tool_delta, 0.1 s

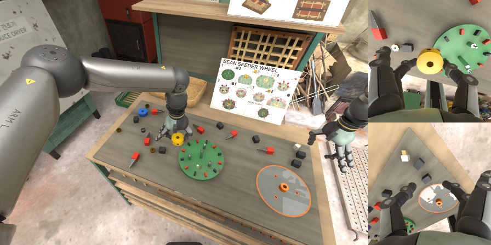R 561 581 371, 0 100 -1, 47 0 -88, 55, tips 0 -38 145, 23 101 131, 0 35 146, -23 101 131. L -30 586 436, -1 100 2, 99 2 -13, 47, tips 0 34 144, 23 -83 143, 0 -30 146, -23 -89 140. Base. Head 0 48. Camera 724, 0 75 67, 100 0 0

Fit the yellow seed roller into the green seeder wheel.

R500500500500500500501t500500500i500502498m500500500r500502498 L489561496499500515485t500478494i500500500m500533488r500500500 B500500500
